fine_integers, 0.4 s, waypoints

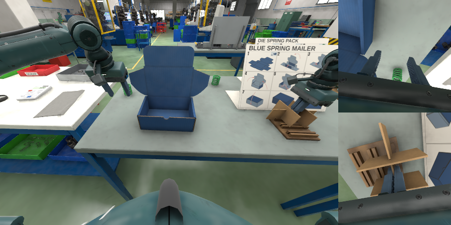R 476 -520 55, 1 1 -100, 100 -6 1, 2. L 508 198 129, 28 -3 -96, 1 100 -3, 58. Base. Head 0 40. Camera 114 0 361, 76 0 -65, 0 -100 0
47558,-51983,5479,-22880,-21527,-199,204,50849,19802,12917,17,28613,-506,5841,0,0,0,3,7033

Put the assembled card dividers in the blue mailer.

47148,-50010,12531,-22889,-21533,-219,0,50843,19808,12946,16,28611,-509,5841,-9,0,0,12,7030
